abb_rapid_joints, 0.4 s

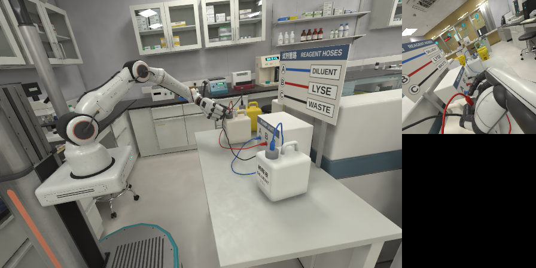R joints -42 55 68 142 -101 47, 762 270 190, 87 -22 -45, -24 -97 1, 14, tips 25 41 155, 28 90 157, 9 63 97, -14 57 88, -31 57 78. Torso joints 519. Base. Camera 446 -724 495, 11 92 -38, 98 -17 -11
MoveAbsJ [-42.3,54.7,68.4,142.1,-100.9,47.2], vmax, fine, tool0;
g_MoveTo 13.9;
Set_thumb [24.8,41.2,154.9];
Set_index [28.2,90.2,156.7];
Set_middle [9.3,62.6,97.3];
Set_ring [-14.1,57.5,87.8];
Set_little [-31.4,56.7,77.7];
Set_torso [519.3];
Set_base [0.0,0.0,0.0];

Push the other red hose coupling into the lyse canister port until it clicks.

MoveAbsJ [-44.0,49.8,74.7,143.3,-102.0,49.5], vmax, fine, tool0;
g_MoveTo 14.4;
Set_thumb [24.5,40.3,154.7];
Set_index [24.8,93.1,156.6];
Set_middle [8.3,61.7,104.4];
Set_ring [-14.0,57.4,91.9];
Set_little [-29.2,54.6,83.1];
Set_base [0.2,0.1,0.0];
